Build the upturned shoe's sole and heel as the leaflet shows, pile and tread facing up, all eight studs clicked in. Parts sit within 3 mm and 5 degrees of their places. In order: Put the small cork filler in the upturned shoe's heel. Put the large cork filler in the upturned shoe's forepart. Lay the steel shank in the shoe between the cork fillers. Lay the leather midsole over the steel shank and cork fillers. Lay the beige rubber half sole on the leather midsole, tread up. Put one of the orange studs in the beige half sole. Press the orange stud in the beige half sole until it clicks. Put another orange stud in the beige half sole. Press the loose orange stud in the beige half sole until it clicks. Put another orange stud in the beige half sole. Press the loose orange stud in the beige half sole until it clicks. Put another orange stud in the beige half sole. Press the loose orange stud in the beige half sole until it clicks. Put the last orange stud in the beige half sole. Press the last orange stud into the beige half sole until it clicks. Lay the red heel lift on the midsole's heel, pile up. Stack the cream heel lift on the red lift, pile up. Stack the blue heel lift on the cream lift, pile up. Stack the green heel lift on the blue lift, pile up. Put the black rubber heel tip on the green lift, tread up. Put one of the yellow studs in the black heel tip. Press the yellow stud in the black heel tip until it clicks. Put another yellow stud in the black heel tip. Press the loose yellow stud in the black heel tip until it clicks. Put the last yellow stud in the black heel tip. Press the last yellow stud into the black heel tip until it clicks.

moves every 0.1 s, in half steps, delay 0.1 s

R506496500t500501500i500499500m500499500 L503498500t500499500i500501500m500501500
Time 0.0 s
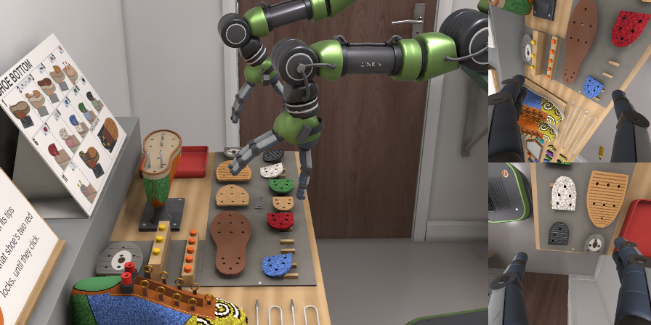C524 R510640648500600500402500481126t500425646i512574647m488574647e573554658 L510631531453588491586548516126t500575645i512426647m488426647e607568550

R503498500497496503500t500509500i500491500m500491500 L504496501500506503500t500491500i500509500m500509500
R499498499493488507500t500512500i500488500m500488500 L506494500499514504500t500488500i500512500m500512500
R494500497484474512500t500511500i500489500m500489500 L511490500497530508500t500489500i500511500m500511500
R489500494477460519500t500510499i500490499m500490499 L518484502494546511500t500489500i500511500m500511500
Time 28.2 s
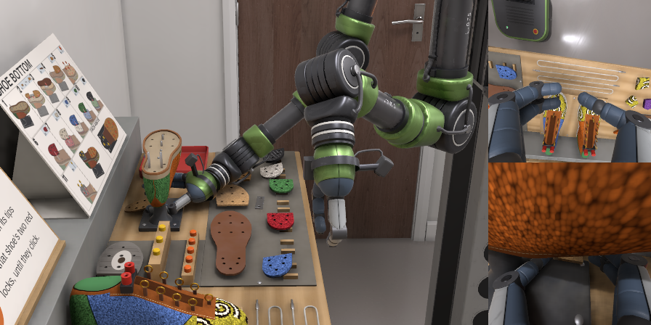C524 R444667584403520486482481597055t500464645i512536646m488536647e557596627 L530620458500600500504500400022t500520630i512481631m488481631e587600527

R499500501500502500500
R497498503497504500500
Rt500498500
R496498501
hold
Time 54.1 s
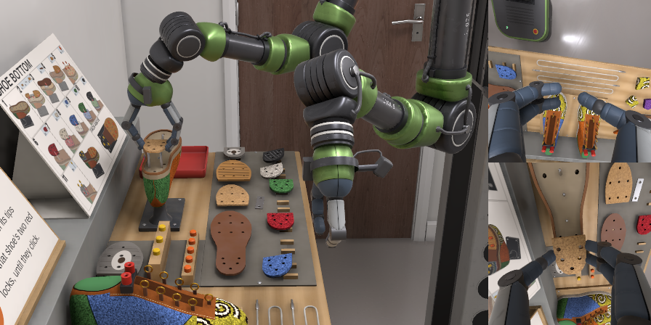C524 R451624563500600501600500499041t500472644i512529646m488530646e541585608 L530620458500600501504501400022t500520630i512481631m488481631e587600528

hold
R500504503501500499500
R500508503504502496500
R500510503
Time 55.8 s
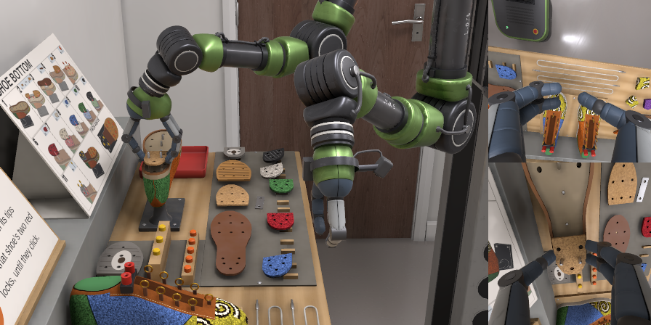C524 R451632564502600503600498499041t500472644i512529646m488530646e540585608 L530620458500600501504501400022t500520630i512481631m488481631e587600527

hold
Rt500524492i500477493
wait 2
Rt500513497i500488497m500488497
Rt500501500i500500501m500499500
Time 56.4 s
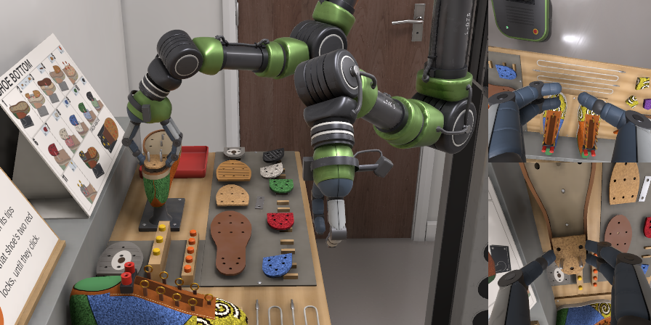C524 R451633564502600503600498498041t500472644i512529646m488530646e540585608 L530620458500600501504501400022t500520630i512481631m488481631e587600527

R501498501t500499500i500502500m500501500
Rt500498500i500503500m500503500
Rt500497500i500503500m500504500
Rt500492500i500507500m500508500
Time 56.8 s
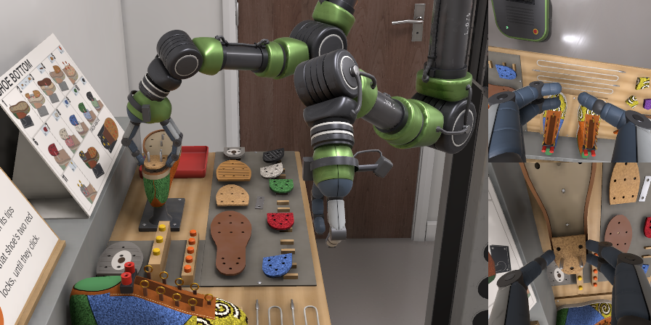C524 R451633564502600503600498498045t500470645i512532647m488532647e540585608 L530620458500600501504501400022t500520630i512481631m488481631e587600527

Rt500483500i500515500m500515500
Rt500480501i500518500m500518500
R503498503
Rt500492500
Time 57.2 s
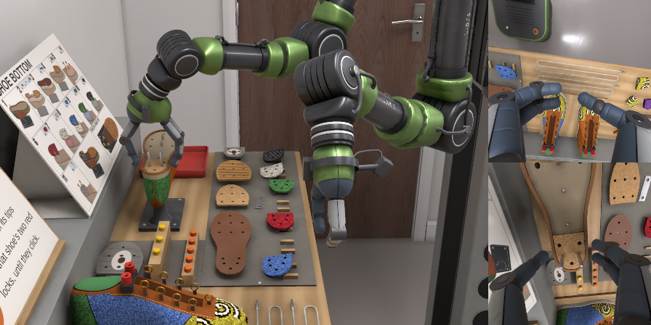C524 R451633563502600503600498499072t500455645i512544647m488545647e540585608 L530620458500600501504501400022t500520630i512481631m488481631e587600527

hold
Rm500501500
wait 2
R503482503
R503452503
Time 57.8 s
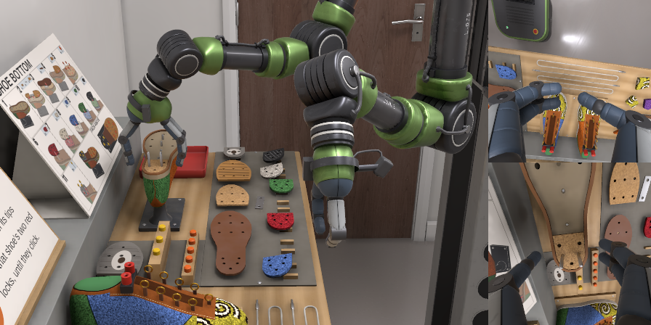C524 R451633564502600503600498499088t500447645i512552647m488552647e540585608 L530620458500600501504501400022t500520630i512481631m488481631e587600527

R514422503
R535406508
R569418514
R604448519499500501500
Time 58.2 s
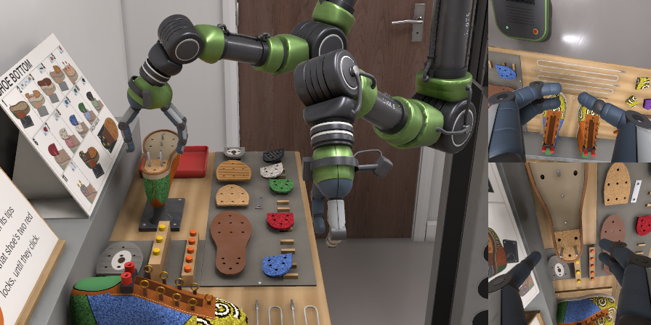C524 R452624564502600503600498498088t500447645i512552647m488552647e540585608 L529620458500600501504501400022t500520630i512481631m488481631e587600527

R630482528
R642506535499498501500
R635530545
R619556557
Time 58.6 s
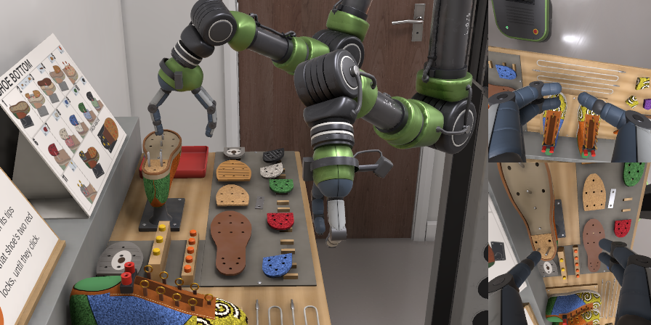C524 R470618567500600502600500499088t500447645i512552647m488552647e553592613 L530620458500600501504501400022t500520630i512481631m488481631e587600527

R594582568499500499500
R564602577497500500500
R542616579
R530624574
